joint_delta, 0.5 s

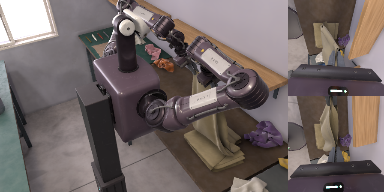R joints 136 43 -100 132 -72 14 91, 419 -80 471, 43 19 -89, 90 0 43, 4. L joints 136 40 -100 130 -71 14 93, 420 65 470, 43 -19 -88, 90 0 43, 6. Torso joints 834. Base. Camera -275 -853 1176, 33 73 -59, 89 -46 -7

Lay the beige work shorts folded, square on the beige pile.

R541498498487500483484496 L537497502484495482483501 B500500500
